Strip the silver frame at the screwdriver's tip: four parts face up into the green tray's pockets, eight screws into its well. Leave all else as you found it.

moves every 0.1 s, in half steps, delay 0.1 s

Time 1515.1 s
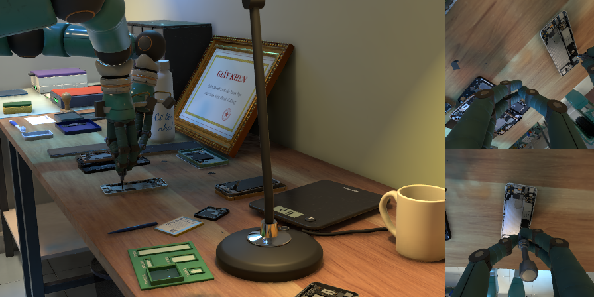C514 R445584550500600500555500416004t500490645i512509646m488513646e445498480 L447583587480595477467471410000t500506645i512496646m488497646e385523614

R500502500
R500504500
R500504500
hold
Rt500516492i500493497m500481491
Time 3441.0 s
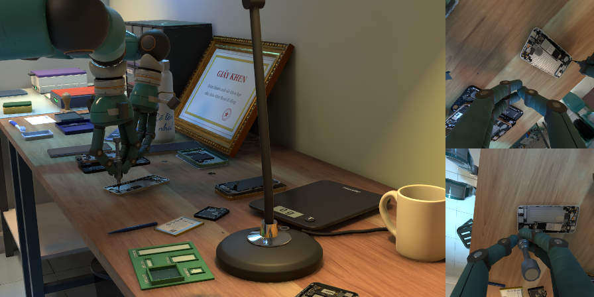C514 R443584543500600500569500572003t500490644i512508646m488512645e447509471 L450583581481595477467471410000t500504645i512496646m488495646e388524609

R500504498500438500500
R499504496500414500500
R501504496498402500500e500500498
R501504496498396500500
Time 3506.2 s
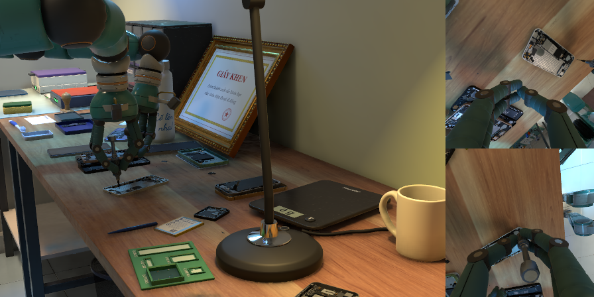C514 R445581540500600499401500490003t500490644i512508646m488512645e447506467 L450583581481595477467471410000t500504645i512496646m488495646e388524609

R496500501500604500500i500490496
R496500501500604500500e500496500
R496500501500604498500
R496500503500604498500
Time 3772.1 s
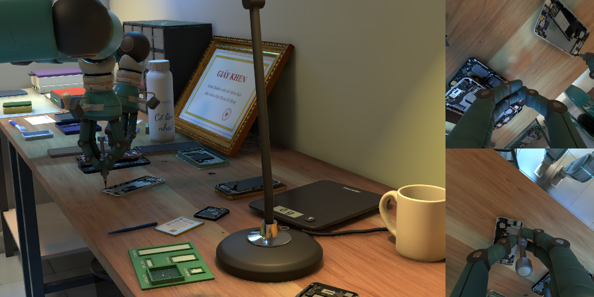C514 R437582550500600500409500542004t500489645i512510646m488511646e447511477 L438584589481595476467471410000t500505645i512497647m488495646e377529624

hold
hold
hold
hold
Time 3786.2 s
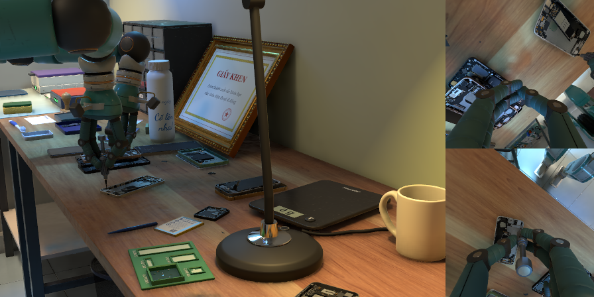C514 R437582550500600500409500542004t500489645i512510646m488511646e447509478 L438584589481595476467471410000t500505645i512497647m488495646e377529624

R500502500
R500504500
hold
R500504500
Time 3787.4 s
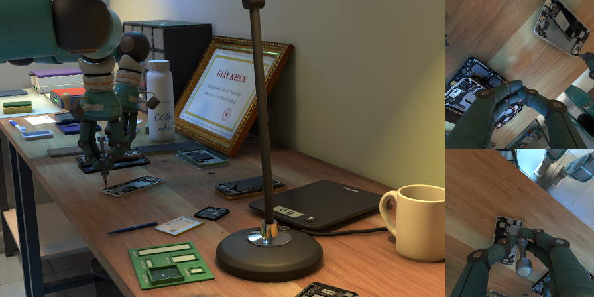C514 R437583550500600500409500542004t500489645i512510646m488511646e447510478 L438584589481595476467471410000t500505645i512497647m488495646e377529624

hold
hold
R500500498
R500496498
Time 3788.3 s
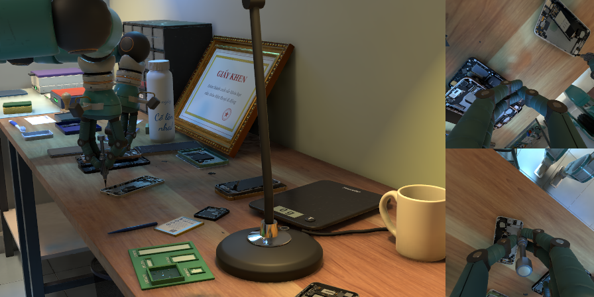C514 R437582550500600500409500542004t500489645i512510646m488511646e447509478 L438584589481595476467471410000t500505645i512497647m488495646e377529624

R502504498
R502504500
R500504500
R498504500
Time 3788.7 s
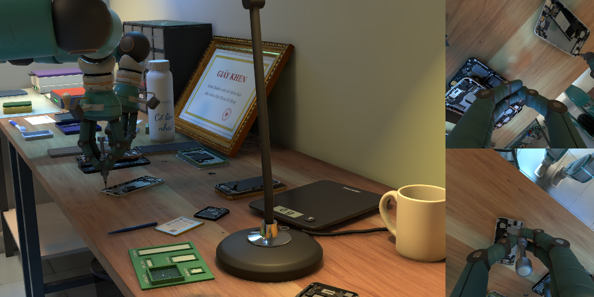C514 R437582550500600500409500542004t500489645i512510646m488511646e447510477 L438584589481595476467471410000t500505645i512497647m488495646e377529624

R500506500
hold
hold
hold
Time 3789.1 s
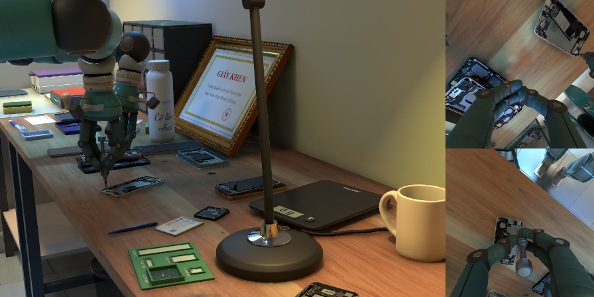C514 R437583550500600500409500542004t500489645i512510646m488511646e447510477 L438584589481595476467471410000t500505645i512497647m488495646e377529624

hold
hold
hold
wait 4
R500500498
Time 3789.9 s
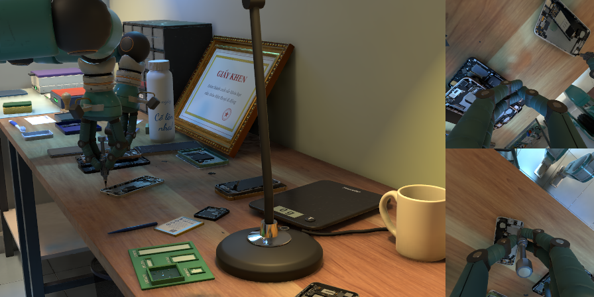C514 R437583550500600500409500542004t500489645i512510646m488511646e447510477 L438584589481595476467471410000t500505645i512497647m488495646e377529624

R500496498
R500496500
hold
hold
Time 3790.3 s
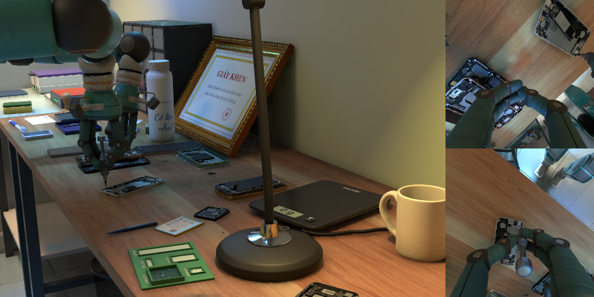C514 R437582550500600500409500542004t500489645i512510646m488511646e447510477 L438584589481595476467471410000t500505645i512497647m488495646e377529624

R498502500
R500504500
R500506500
hold
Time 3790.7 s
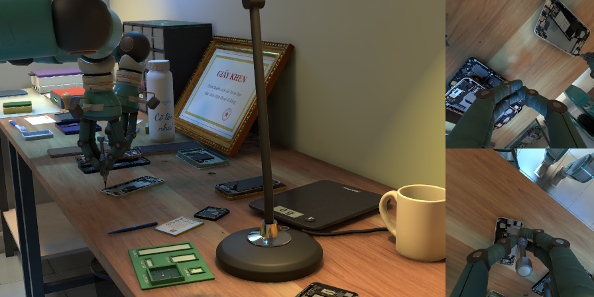C514 R437582550500600500409500542004t500489645i512510646m488511646e447510477 L438584589481595476467471410000t500505645i512497647m488495646e377529624

R500504500
hold
hold
hold
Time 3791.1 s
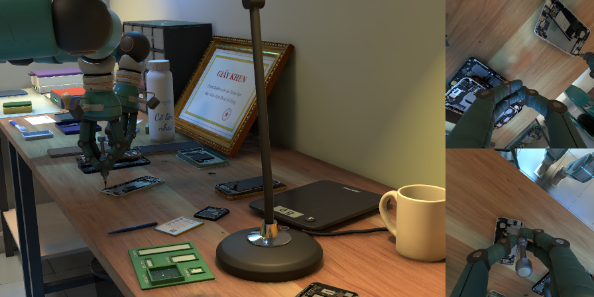C514 R437582550500600500409500542004t500489645i512510646m488511646e447510477 L438584589481595476467471410000t500505645i512497647m488495646e377529624

hold
hold
hold
hold
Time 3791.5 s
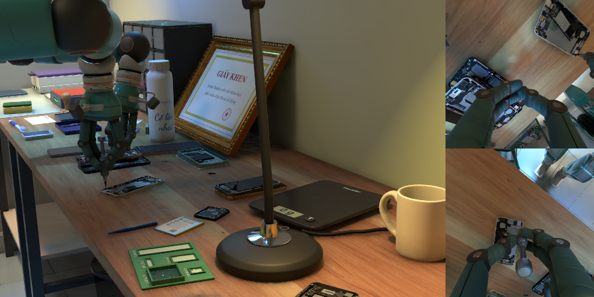C514 R437582550500600500409500542004t500489645i512510646m488511646e447510477 L438584589481595476467471410000t500505645i512497647m488495646e377529624

hold
hold
hold
hold
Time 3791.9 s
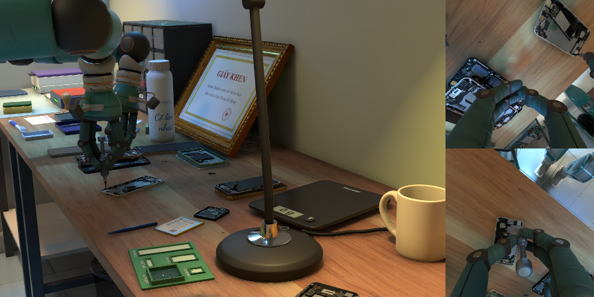C514 R437582550500600500409500542004t500489645i512510646m488511646e447510477 L438584589481595476467471410000t500505645i512497647m488495646e377529624

hold
R500504500500470500500
R500506502498438500500e500500500
R500506502498416500500
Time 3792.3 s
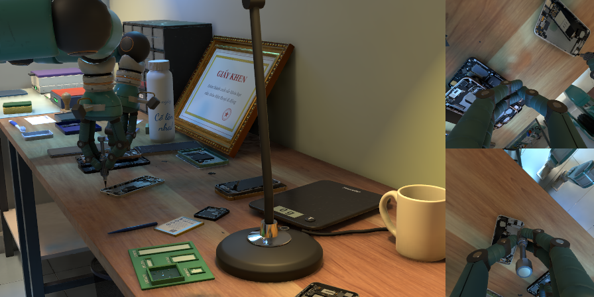C514 R437583550500600500402500522004t500489645i512510646m488511646e447510477 L438584589481595476467471410000t500505645i512497647m488495646e377529624

R500504502498404502500
R500506502500398502500e500502500
R500506502500396500500
R498504502500396500500
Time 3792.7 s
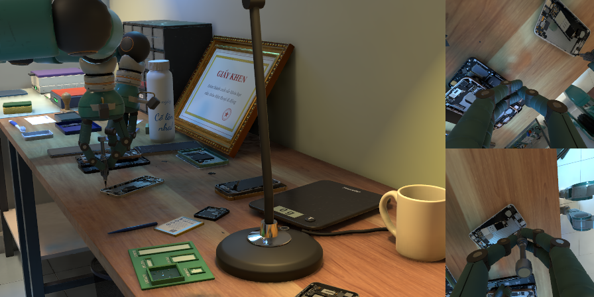C514 R437583550500600500412500452004t500489645i512510646m488511646e447510478 L438584589481595476467471410000t500505645i512497647m488495646e377529624

R498506502500396500500
R498506502500394500500e499498506
R498504500498402500500
R498504500500438500500
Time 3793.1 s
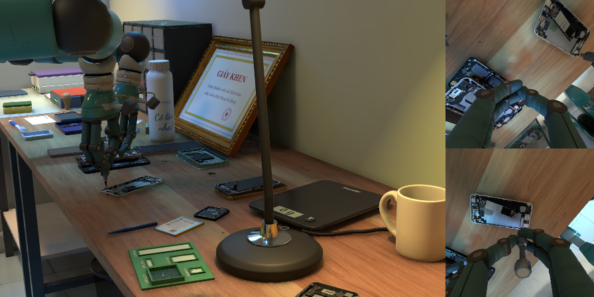C514 R437583551500600500468500405004t500489645i512510646m488511646e447510479 L438584589481595476467471410000t500505645i512497647m488495646e377529624

R500506500500476500500
hold
hold
hold
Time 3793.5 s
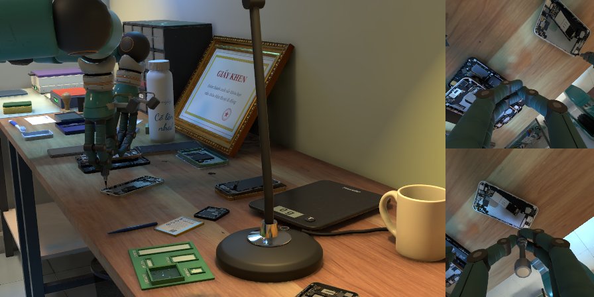C514 R437583551500600500478500402004t500489645i512510646m488511646e447510479 L438584589481595476467471410000t500505645i512497647m488495646e377529624

R500504500
R500500500
R500496500
R500488500
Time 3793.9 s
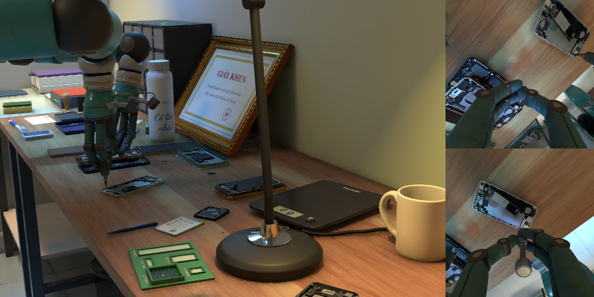C514 R436582551500600499478499402004t500489645i512510646m488511646e447510479 L438584589481595476467471410000t500505645i512497647m488495646e377529624

R500482500500506500500
R502488500500542500500
R502496498500580500500
R502500498500600500500e500494498
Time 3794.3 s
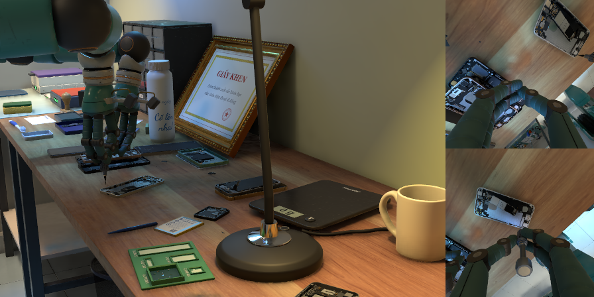C514 R437580551500600499459499409004t500489645i512510646m488511646e447509479 L438584589481595476467471410000t500505645i512497647m488495646e377529624

R502500498500602500500
R502500498500602500500
R501502496500602500500
R502500498500604500500e500492498
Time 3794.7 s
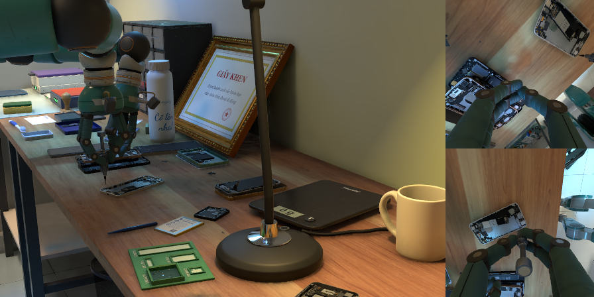C514 R437580550500600499405499470004t500489645i512510646m488511646e447509478 L438584589481595476467471410000t500505645i512497647m488495646e377529624

R500500498500604500500
R498498498500602498500
R497500496500602500500
R497500496502602500500e500494498
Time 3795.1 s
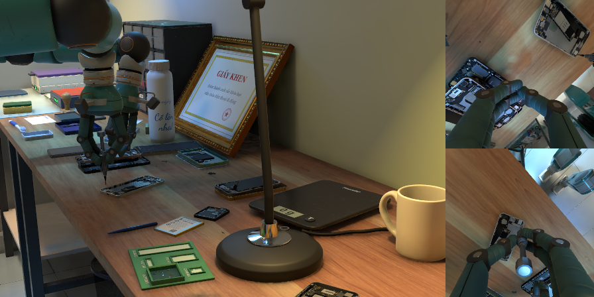C514 R437580550500600500410500544004t500489645i512510646m488511646e447508477 L438584589481595476467471410000t500505645i512497647m488495646e377529624

R497500496500604500500
R498500498500604500500
R498500500500602500500
R498500500500602500500e499492504
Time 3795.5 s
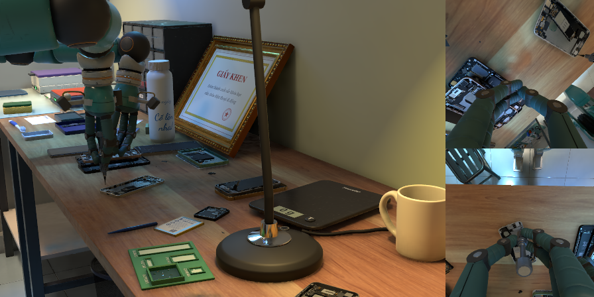C514 R436580549500600500457500590004t500489645i512510646m488511646e447507477 L438584589481595476467471410000t500505645i512497647m488495646e377529624

R498500500500596500500
R498498500500562500500
hold
R500500500
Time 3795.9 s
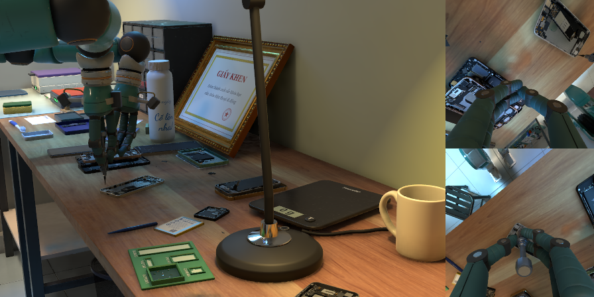C514 R436580549499600499511501599004t500489645i512510646m488511646e447506477 L438584589481595476467471410000t500505645i512497647m488495646e377529624

hold
R500500500500506500500
R498500500500544500500
R498500500500582498500
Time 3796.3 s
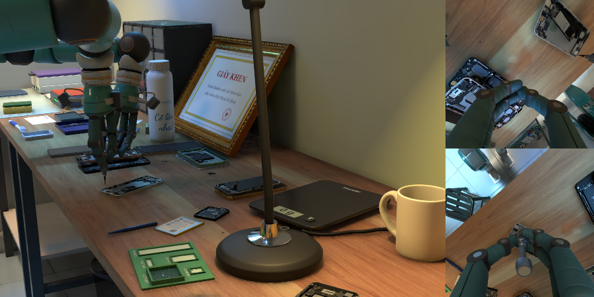C514 R436580549499600499524501597004t500489645i512510646m488511646e447506477 L438584589481595476467471410000t500505645i512497647m488495646e377529624

R498500502500602498500e499492504
R498500502502606500500
R499500504502606500500
R499500504500606500500
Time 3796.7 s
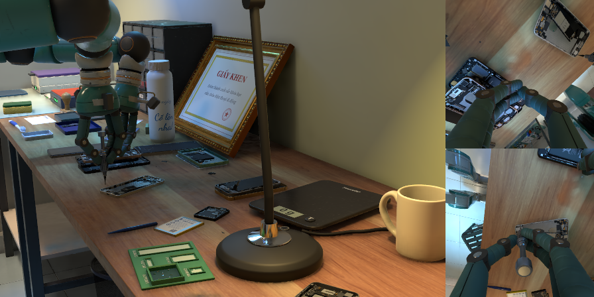C514 R435580550500600500584500554004t500489645i512510646m488511646e447505478 L438584589481595476467471410000t500505645i512497647m488495646e377529624

R499498504500606500500e499490504
R500500502500606500500
R500498502500606500500
R500500502500606500500
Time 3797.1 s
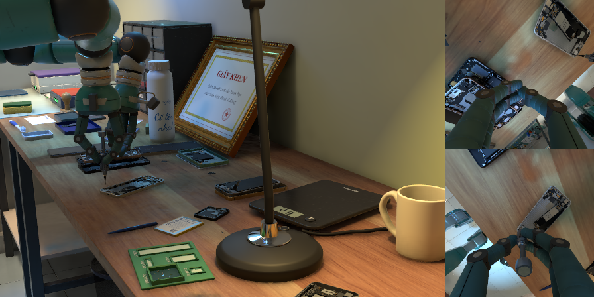C514 R435580551500600499598500479004t500489645i512510646m488511646e446504479 L438584589481595476467471410000t500505645i512497647m488495646e377529624

R502500502500606500500e498490502
R502502502500600500500
R500504502500564498500
R500510502
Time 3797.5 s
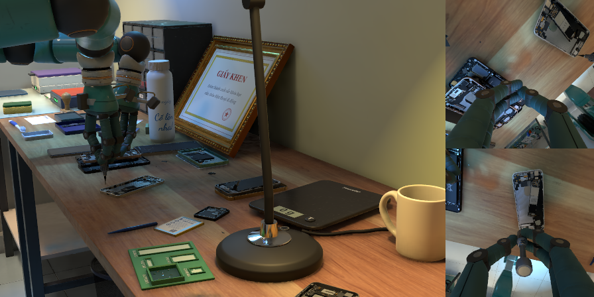C514 R436580551500600499565500424004t500489645i512510646m488511646e446503480 L438584589481595476467471410000t500505645i512497647m488495646e377529624

R500510500
R500510500
R500508500
hold
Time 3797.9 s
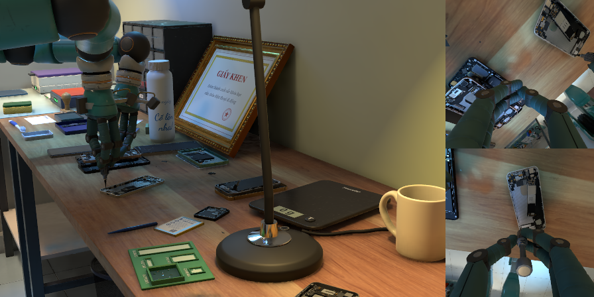C514 R436582551500600499564499423004t500489645i512510646m488511646e446504480 L438584589481595476467471410000t500505645i512497647m488495646e377529624

R500504500
hold
hold
hold
